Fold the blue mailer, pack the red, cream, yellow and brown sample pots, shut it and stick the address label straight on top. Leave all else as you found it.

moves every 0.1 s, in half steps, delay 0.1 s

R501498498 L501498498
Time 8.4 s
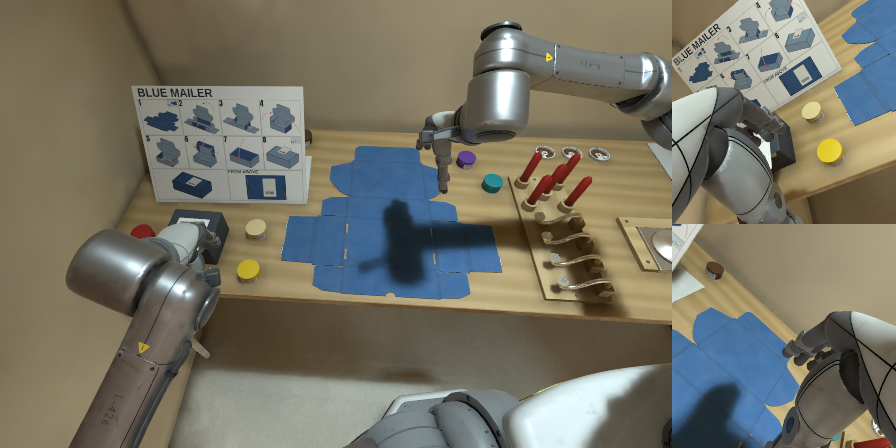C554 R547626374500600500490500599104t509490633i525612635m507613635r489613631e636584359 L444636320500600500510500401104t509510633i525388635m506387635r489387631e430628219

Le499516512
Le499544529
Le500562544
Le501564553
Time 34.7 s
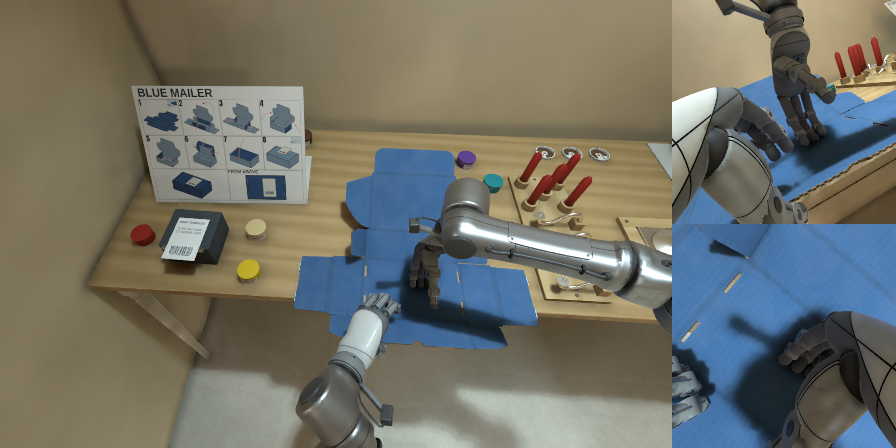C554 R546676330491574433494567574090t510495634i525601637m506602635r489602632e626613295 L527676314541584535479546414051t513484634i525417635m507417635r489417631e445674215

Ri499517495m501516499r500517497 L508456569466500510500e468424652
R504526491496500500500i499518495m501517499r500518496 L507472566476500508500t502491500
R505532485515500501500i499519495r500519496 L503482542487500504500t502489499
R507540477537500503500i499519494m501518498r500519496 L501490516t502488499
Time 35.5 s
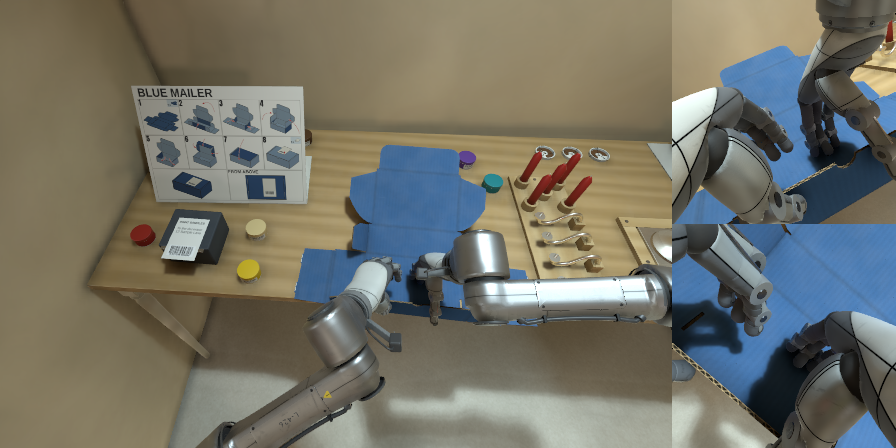C554 R547680326490595470493530595104t510495633i524621631m507609633r490613630e640616293 L526670325537591519477528407042t514476634i525417635m507417635r489417631e439661236

Ri500487505r498508498 L431512481496504498500
Ri501489504m500512501r498505499 L430518501483510498500t499506500
Rt501504501i500494501m500510502r499501500 L438520520476520504500t499508501
Rr499499501 L453514532477530506500
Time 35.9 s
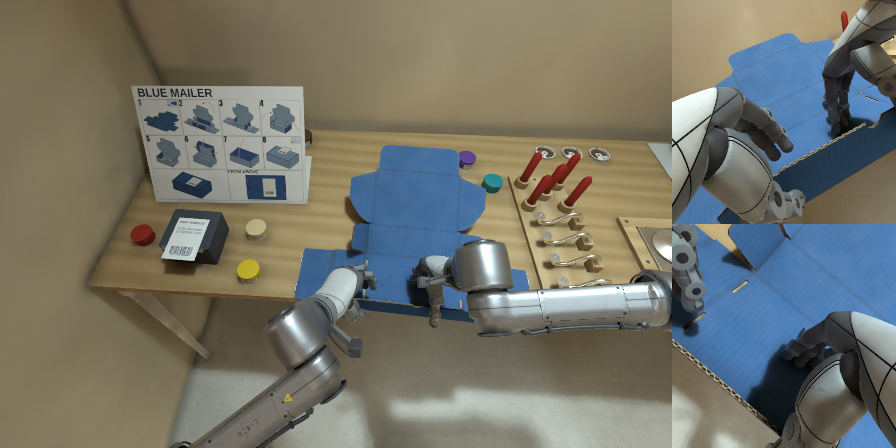C554 R547680326490595470493529595098t509494633i525607635m506609634r489617629e640616293 L510674325537593504466518408046t514479634i525417635m507417635r489417631e427646231

Rt501505501i500499500m501510502r499498501 L477506538482538504500
Rr499496501 L503500542491544500500
Rm501510502r499495501 L525496544497546496500
R504530491r499494501 L542492541501544494500
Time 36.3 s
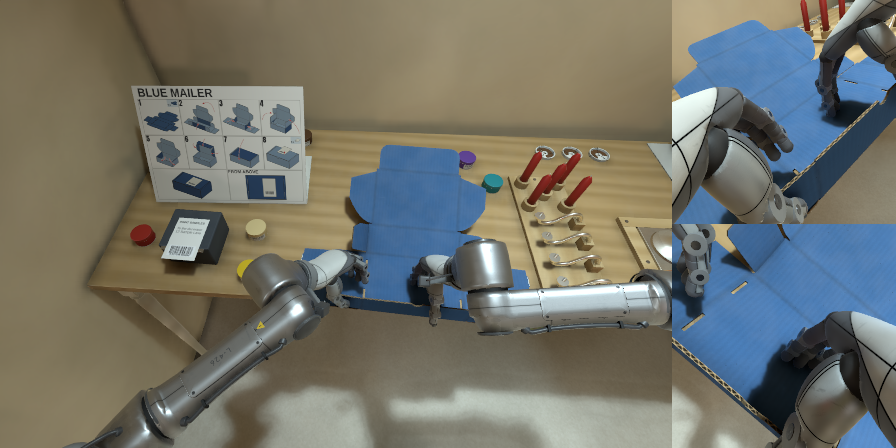C554 R547680327490595470493529595095t510496634i525606635m507608634r488613630e641616293 L511674333536592487438513423051t513484634i525417635m507417635r489417631e426632246

Rr500493501 L557488529506532492500
Rr501495501 L568484512512518490500
Rm500511502 L565486490516504490500t501495499
L554488478518494491500t501494499
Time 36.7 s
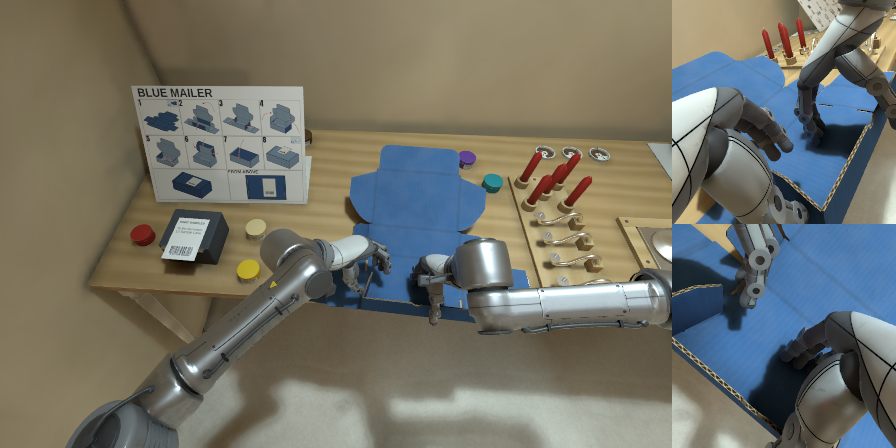C554 R547680327489595470493529595095t510496634i525606635m507607635r488607631e641616293 L523671335540591489430523432051t513484634i525417635m507417635r489417631e432636254

Rm500510502 L532494480t501494499
L513498491
Rm500509502
hold
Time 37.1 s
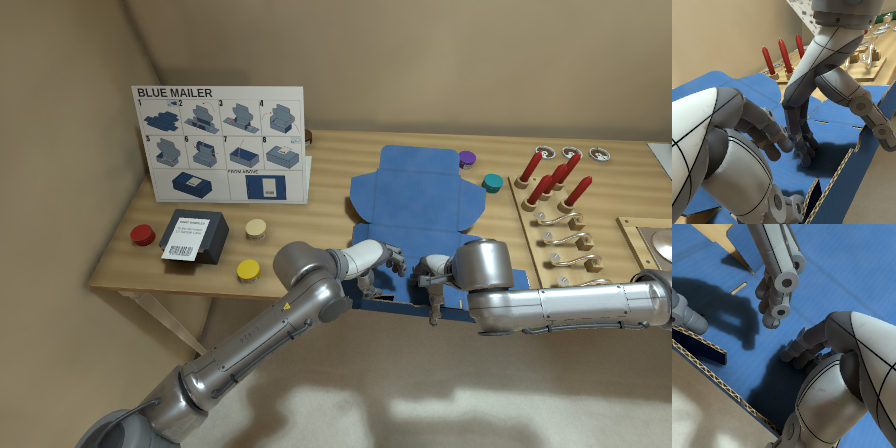C554 R547680327489595471493529596095t510496633i525606635m507608635r489607631e641616293 L527670333542591494433527431045t514479633i525417635m507417635r489417631e432638252

Rm500509502 Lt500501501
L496498500501498498500t499503501i500498500m500498500r500498500
L465482503504494497500t499508501i500495500m500495500r500495500
L435468505508486497500t498512500i500492500m500492500r500492500
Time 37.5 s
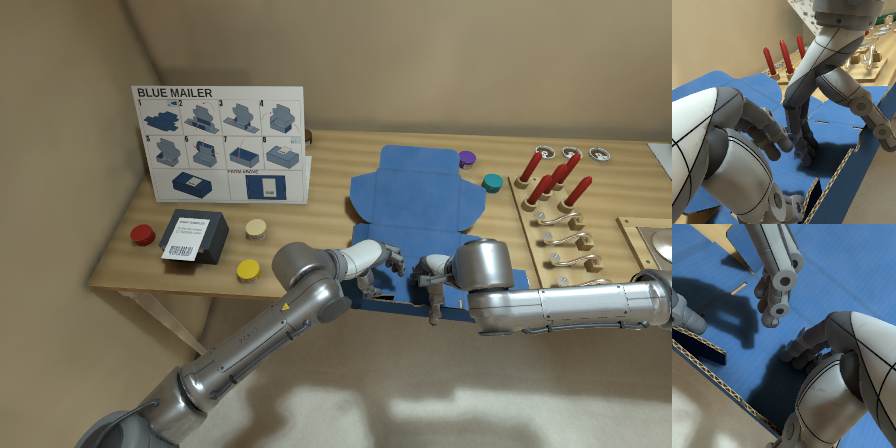C554 R547680327489595471493528596095t510496634i525606635m507607635r489607631e641616293 L522668333543590498435529430053t513483634i525414635m507414635r489413631e430637250

L421474505514472494500t498512500
L425490502520458492500
L429500498522454491500t500501500e492568400
Rt500503501 L436504494524452492500t500498500
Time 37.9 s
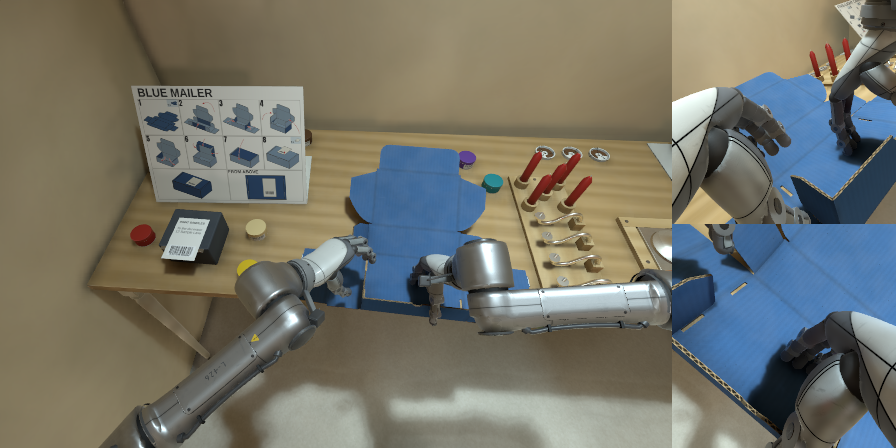C554 R547679327489595471492529596095t510496634i525606635m507607635r489607631e641616293 L505665334545586524460544419066t512491634i525409635m507409635r489409631e424641232

L442508491523450494500
L447512485521450497500
Rm499509501 L453516483520448501500
L456518480519446503500
